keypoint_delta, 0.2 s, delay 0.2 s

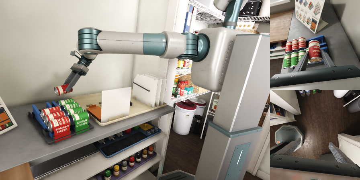R 835 324 1229, 0 100 0, 92 0 39, 128. L -384 293 865, -42 79 -45, -68 6 73, 53. Base. Camera 467, 3 29 96, 100 -10 0

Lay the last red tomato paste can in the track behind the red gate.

R500500500500500500500500500 L462539422472464486462487505 B500500500
